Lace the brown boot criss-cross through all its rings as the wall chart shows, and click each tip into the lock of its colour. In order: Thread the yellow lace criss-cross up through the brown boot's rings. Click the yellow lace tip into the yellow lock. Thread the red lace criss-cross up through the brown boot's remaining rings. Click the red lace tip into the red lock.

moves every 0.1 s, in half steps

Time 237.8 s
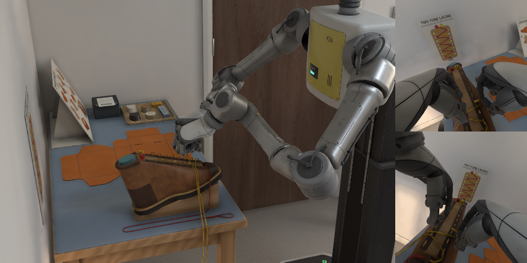C525 R483690624481590461408469474000t518543622i520556623m507549568r489547560e526670734 L486686609488594533596503528004t517464622i518435624m507453580r489456571e571665532

R473524597498500508500t500509496e540482595 L493532532500500508500
R474532593496500512500t500509496e550488591 L496528516500500504500
R478532579496502514500t500509496e554498573 L500518506
R484530560494502516500t500509496e551506549
R496514508496500512500t500509496e524518505
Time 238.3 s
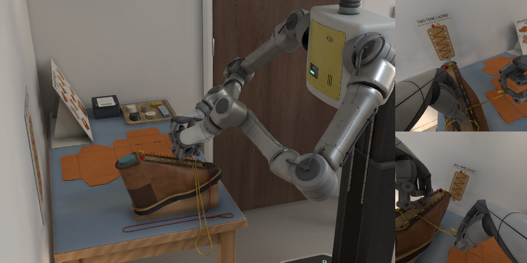C525 R476698645471586459412459476000t518543622i520556623m507549568r489547560e539667755 L485691613485593533596505528004t517464622i518435624m507453580r489456571e571669537

R513494450t500509496e491528454 L502498498
R520482419t500509496e472530431
R520482423t500509496e474524433
R519488443t500509496e481516446
R513492464t500509496
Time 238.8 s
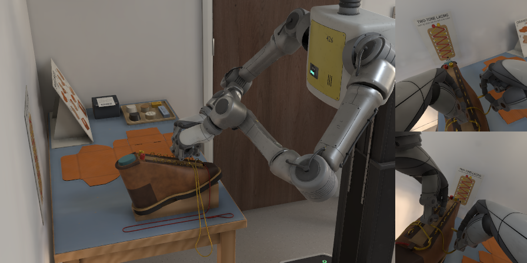C525 R480695629470586458413458475000t518543622i520556623m507549568r489547560e535674742 L484692612485593533596505528004t517464622i518435624m507453580r489456571e571669537

R511496474t500509496
R507500478t500509496
R506500484t500509496
Rt500509496
Rt500509496
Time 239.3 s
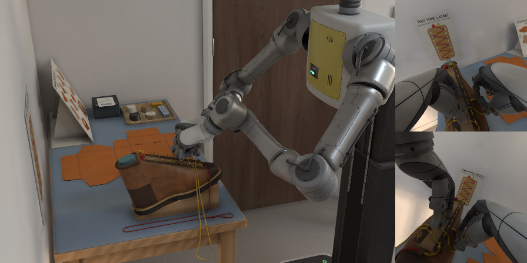C525 R481695624470586458413458475000t518543622i520556623m507549568r489547560e534676737 L484692613485593533596505528004t517464622i518435624m507453580r489456571e571669537

Rt500509496
Rt500509496
Rt500509496
Rt500509496
R502498498t500509496
